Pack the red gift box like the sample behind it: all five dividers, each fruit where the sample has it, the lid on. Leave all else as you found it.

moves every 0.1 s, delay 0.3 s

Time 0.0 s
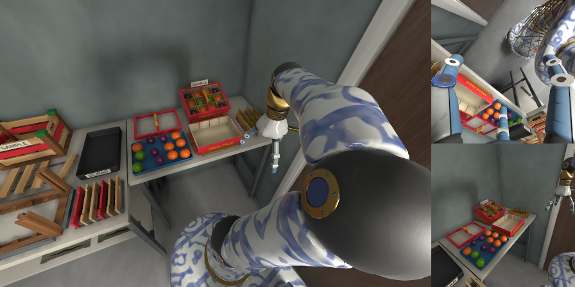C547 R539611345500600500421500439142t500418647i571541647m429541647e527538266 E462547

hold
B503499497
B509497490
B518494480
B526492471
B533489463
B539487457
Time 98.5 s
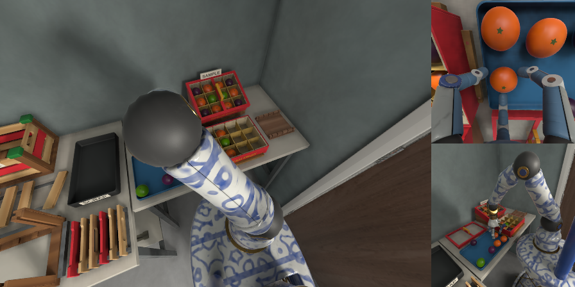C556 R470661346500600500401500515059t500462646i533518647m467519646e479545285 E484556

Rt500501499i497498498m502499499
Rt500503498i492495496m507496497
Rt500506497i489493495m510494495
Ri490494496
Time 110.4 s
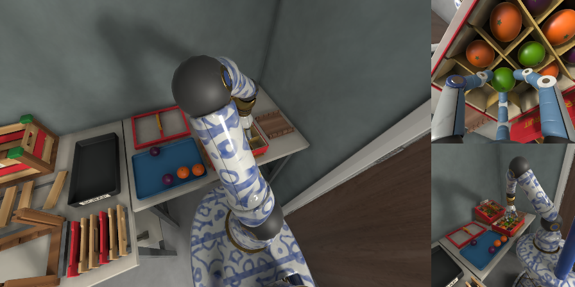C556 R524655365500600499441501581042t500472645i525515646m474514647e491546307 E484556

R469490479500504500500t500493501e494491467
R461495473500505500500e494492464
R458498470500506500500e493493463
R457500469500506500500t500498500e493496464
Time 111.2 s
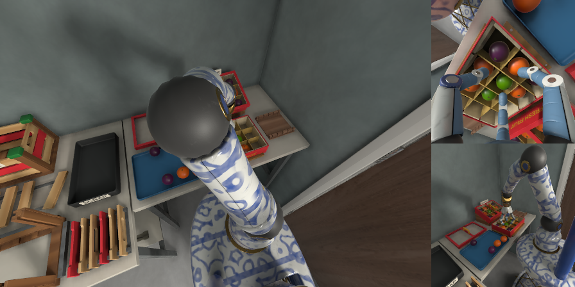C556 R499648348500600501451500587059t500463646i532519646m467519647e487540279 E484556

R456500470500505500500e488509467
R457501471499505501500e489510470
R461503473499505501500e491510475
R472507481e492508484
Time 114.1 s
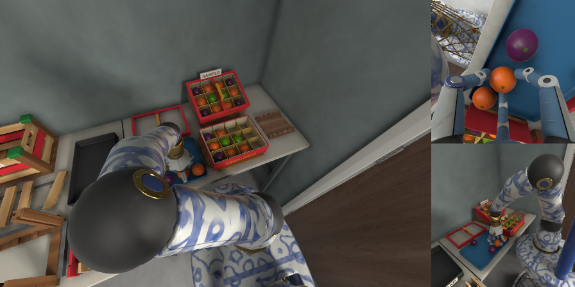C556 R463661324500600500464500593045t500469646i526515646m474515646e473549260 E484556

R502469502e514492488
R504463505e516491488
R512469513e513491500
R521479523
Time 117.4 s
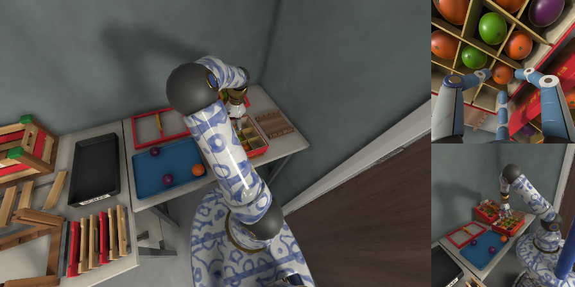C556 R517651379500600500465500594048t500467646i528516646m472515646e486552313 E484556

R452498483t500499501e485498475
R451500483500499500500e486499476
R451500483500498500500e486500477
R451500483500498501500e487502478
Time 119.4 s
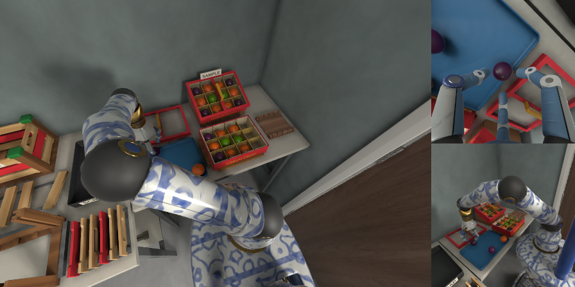C556 R428651350500600500456500590053t500466647i530517647m470517647e458563279 E484556

R503521500
R501521500
R500516500
R501508500
hold
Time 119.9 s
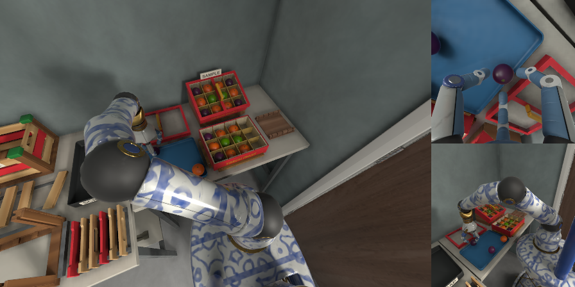C556 R428657350500600500456500590053t500466647i530517647m470517647e457565280 E484556

hold
R500500500
Rt500504500i497498500m503499500
Rt500509500i492495500m507496500
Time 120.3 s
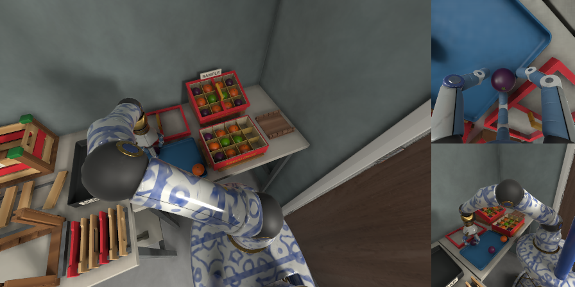C556 R428660350500600501456499590053t500466647i530517647m470517647e456565280 E484556

Rt500513500i489494500m510494500
Rt500508500i490494500m510494500
Rt500502498i496498497m502498498
Rt500505496i492495495m507496496
R500499500t500507496i491494494m508495495
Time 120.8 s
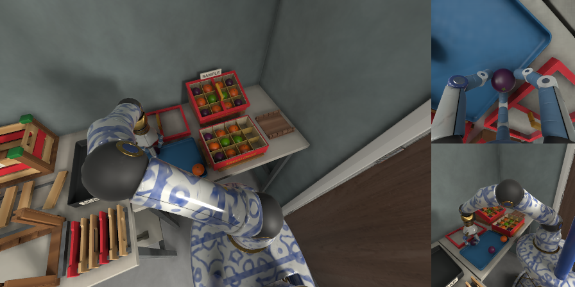C556 R428660350500600501456499590041t500473648i525515648m475515647e456565280 E484556

R500489500t500506498i493496497m506497497
R501477500t500506498i492495497m507497497e505493496
R504468501t500507498i491495497m508496497e508489495
R509463503500499500500t500508497i490494496m509495496e512485497
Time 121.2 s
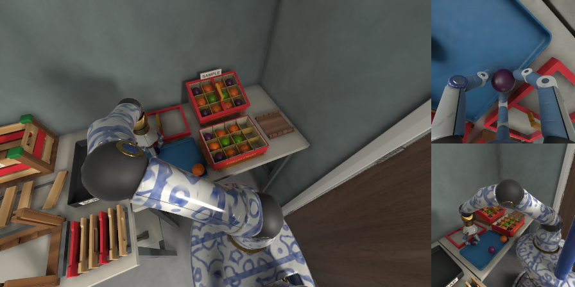C556 R428659350500600500456499590040t500472646i524514646m476514646e457564280 E484556

R522471508m509495497
R535483513500498499500
R544492516500497499500
R549497517
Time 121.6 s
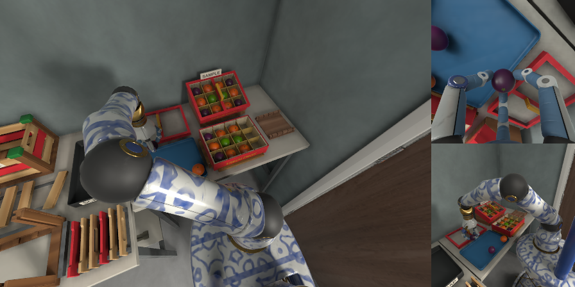C556 R432646351499600501456499590039t500473646i524514646m476514646e462558278 E484556

R550499517500498500500e514489512
R550500517500497500500e513491513
R549500517500498499500e514492515
R550499517500498499500e514493516
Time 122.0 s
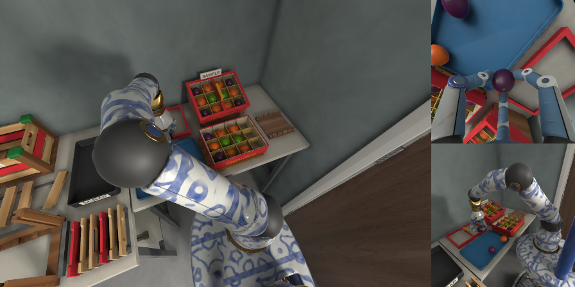C556 R452643357499600501453499588039t500473646i524514646m476514646e470552283 E484556

R550499517500498499500e514494517
R550499517500498499500e513495519
R549499517500497500500e513497520
R549500517
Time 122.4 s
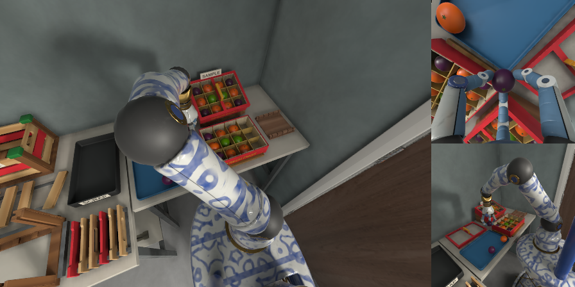C556 R474643365499600500449499586039t500473646i524514646m476514646e477548291 E484556

R549500517500498499500
R549500517500497499500
R550500517e514503524
R550500517501498500500e514505525
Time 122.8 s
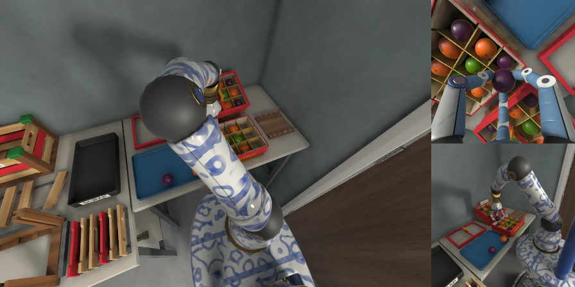C556 R497643372499600500447499585039t500473646i524514646m476514646e483547300 E484556

R548502517500497500500e515506526
R545505516500498499500m508494497e515508527
R534516512501499499500e511510524
R520525507e506512520
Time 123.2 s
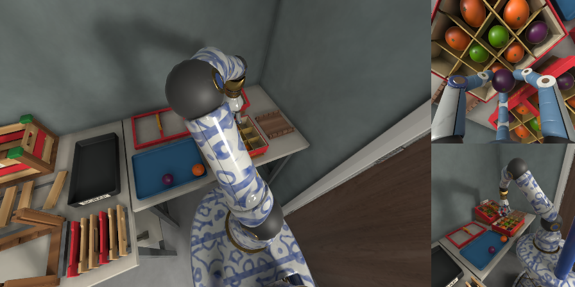C556 R519643379499600500443499582039t500473646i524514646m476514646e491549312 E484556

R509526502e501511515
R503521500500500500500
R500511500
hold
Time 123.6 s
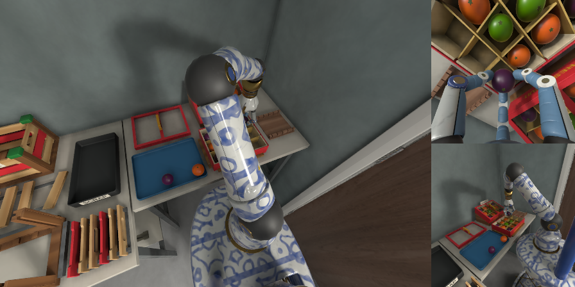C556 R532651384500600500442499581039t500473646i524514646m476514646e494554322 E484556

hold
Rt500504499i495497499m505497499
R499502500t500501500i499500500m501500500
Rt500499500i501501500m499500500
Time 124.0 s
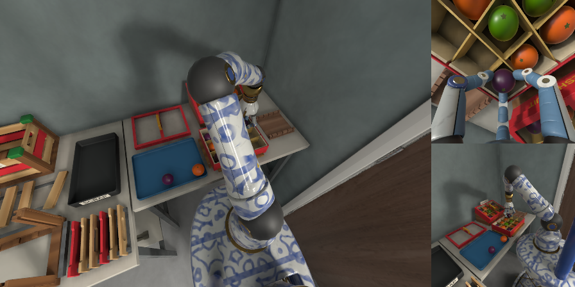C556 R532655384499600500442500581039t500473646i524514646m476514646e494555323 E484556

R499500500t500498500i502501500m499501500
R499491500t500497500i502501500m498501499
R500482500t500497500i503501500m498501499
R500485499t500497500i502501500m498501500
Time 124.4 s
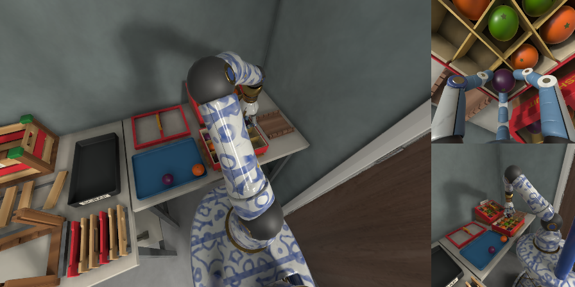C556 R532655384500600500442500581042t500472646i526514646m474515646e494555323 E484556

Rt500497501i502502501m498501501
Rm498501501
hold
Rt500499500
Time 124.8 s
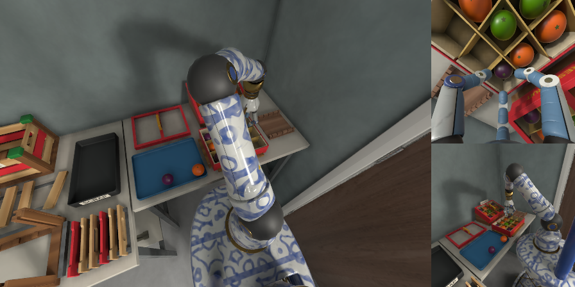C556 R532650384500600500442499581048t500468646i528516646m472516646e494553320 E484556

Ri501500500
Rt500498500i501501500m499500500
R493497493500499500500t500496500i504502500m496502500
R485495484t500496500
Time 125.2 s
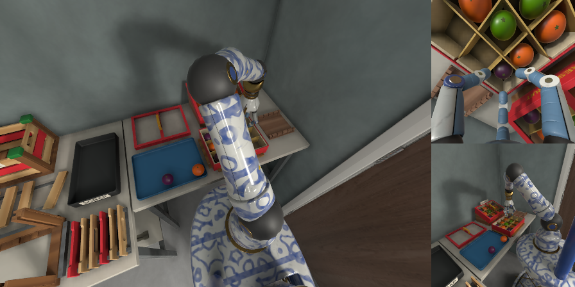C556 R532650384500600500442500581051t500466647i529517647m471517647e494553320 E484556

R476495474500499500500e490486471
R469497467500498499500e489485464
R465499462e493483460
R465499461500499500500e497484460
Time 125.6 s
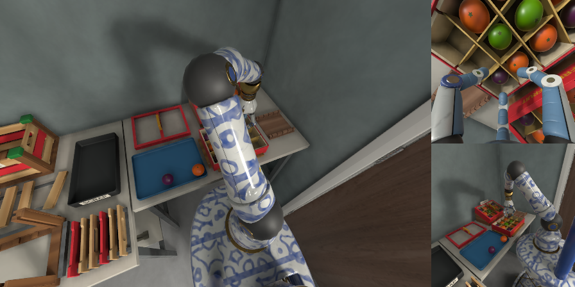C556 R526648377500600501441499581059t500462647i532519647m468519647e492549313 E484556

R465499462500498500500e500486460
R465499462499498500500e504488462
R465499462499498500500e507489463
R465500462e508491464
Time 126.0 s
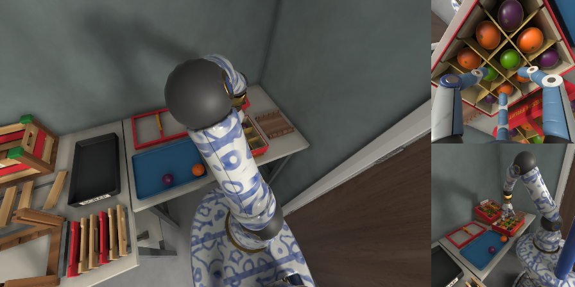C556 R510648360500600501438499579060t500462647i533519647m467519647e490541294 E484556

R465500461499498500500e509493466
R465499462e508495467
R466500463500498501500e504497469
R467502465500498501500
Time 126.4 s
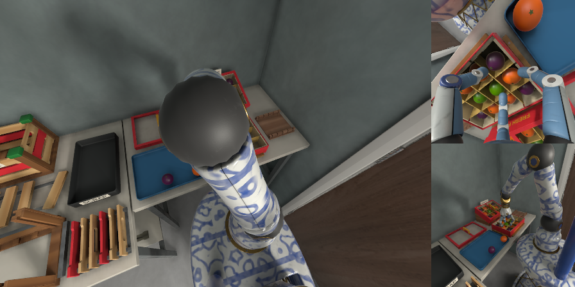C556 R494648343500600501437500577060t500462647i533519647m467519647e494537277 E484556

R476506474
R485510484
R493507493
R498502498
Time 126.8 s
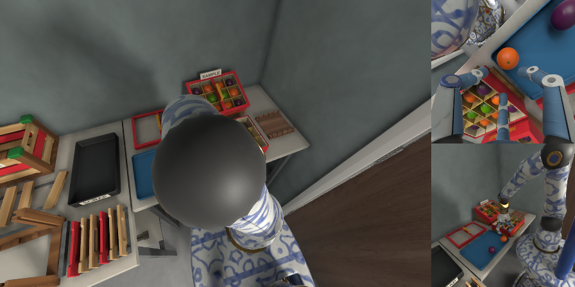C556 R481650329500600501435499576060t500462647i533519647m467519647e494537266 E484556

hold
R500500500
R500501500
R499509499499499500500
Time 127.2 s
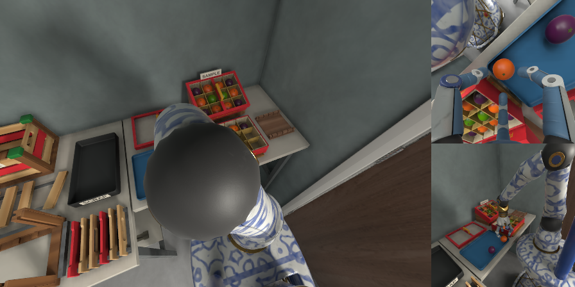C556 R479652327500600501435499576060t500462647i533519647m467519647e493537265 E484556

R499520498
R499522499499499500500
R500518500
R500510500
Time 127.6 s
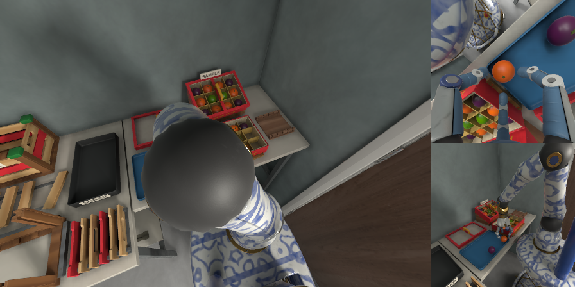C556 R478656327500600500434500575060t500462647i533519647m467519647e491538268 E484556

R500503500
hold
hold
Rt500505500i496498500m504498500
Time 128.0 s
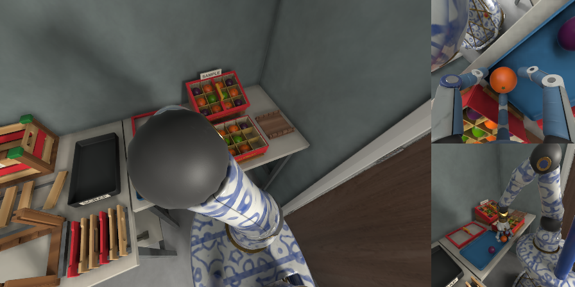C556 R478661327500600499434500575060t500462647i533519647m467519647e487540272 E484556

Rt500510500i491495500m509495500
Rt500512500i490494500m510494500
Rt500505500i495497500m505497500
Rt500503498i496498498m504497498
Rt500506497i491495496m509495496
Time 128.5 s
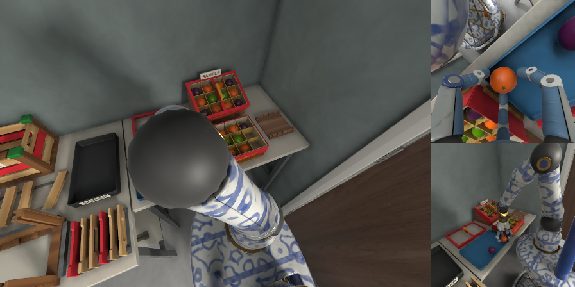C556 R478661327500600499434500575047t500469647i528516647m472516647e487540272 E484556

R500496500t500508496i489494495m511494495
R500485500t500508497
R501474501e519493486
R503464502e523492483
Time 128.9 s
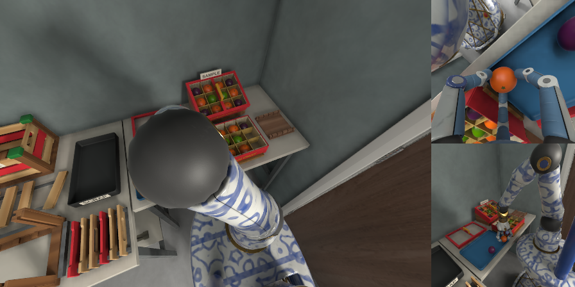C556 R478661327500600499434500575044t500470646i526515646m474515646e488539271 E484556

R509463507e523493486
R521473516500498500500
R532485525500497500500
R538494530500497499500
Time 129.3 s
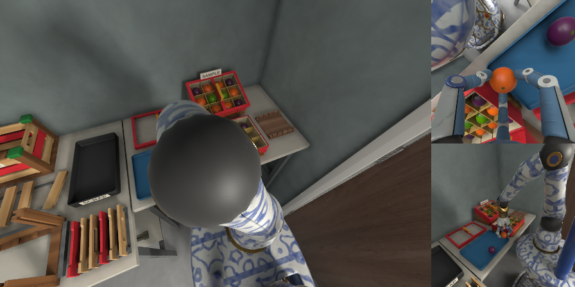C556 R479648327499600499434500575043t500471646i526515646m474515646e498536265 E484556

R541499531500497499500
R540500531501497499500
R538500530501497499500e501501524
R539501530500497499500e483506525
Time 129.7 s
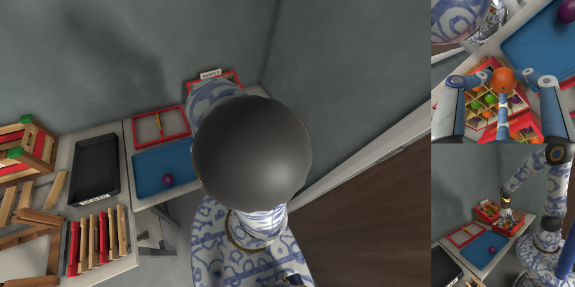C556 R494643338499600499431500572043t500471646i526515646m474515646e507533275 E484556

R541502532500496499500e479509530
R543501533500496500500e483511534
R543501532500497500500e489512537
R542502532501497500500e495513539
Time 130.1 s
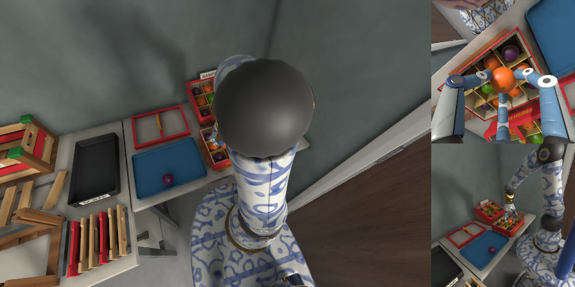C556 R512643351500600499427500568043t500471646i526515646m474515646e504535287 E484556

R540506530501497500500
R530516522
R519524514501499499500
R509524506i491494497
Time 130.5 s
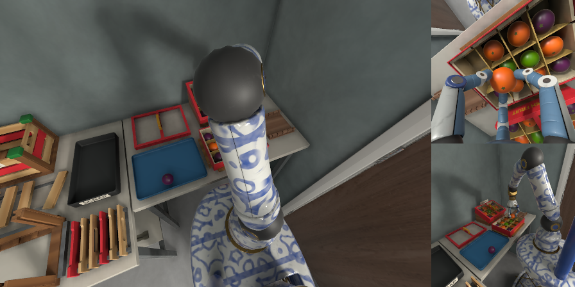C556 R530644365499600499423500564043t500471646i526515646m474515646e501541305 E484556

R503521501
R500512499
R500503500
hold
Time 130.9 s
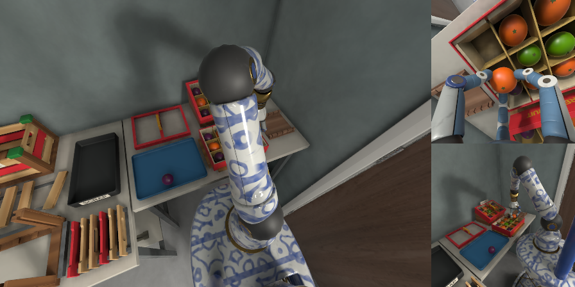C556 R538654371500600499422500563043t500471646i526515646m474515646e501547315 E484556

hold
R500501500t500506499i493496498m507496498
Rt500502499i498499499m503498499
Rt500499500i501500500m499500500
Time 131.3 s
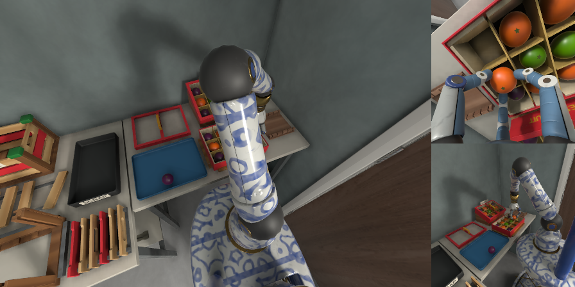C556 R538655371500600500422500563043t500471646i526514646m474515646e501547315 E484556

R499499500i501501500m499501500
R497490498t500498500i502501500m498501500
R493481495t500498500e497492484
R481483488500499500500e494489476
R468490481t500498500i502501500m499501500e495487470
